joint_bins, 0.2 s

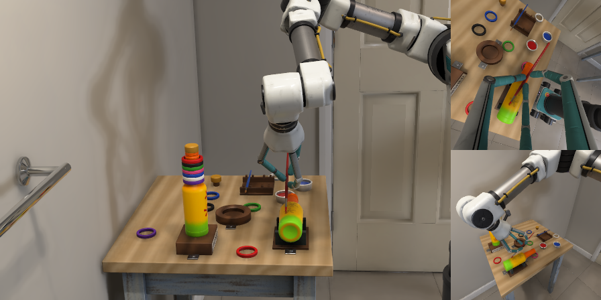R joints 121 -8 -110 102 115 -99 -82, 451 48 129, 2 -59 -81, -100 -4 0, 15, tips 0 -6 199, 16 8 199, -16 8 199. Torso joints 252. Camera 337 1419 636, 17 -94 -30, -98 -17 -5

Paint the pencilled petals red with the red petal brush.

128 128 128 128 128 128 129 0 128 128 128 128 128 128 128 128 128 128
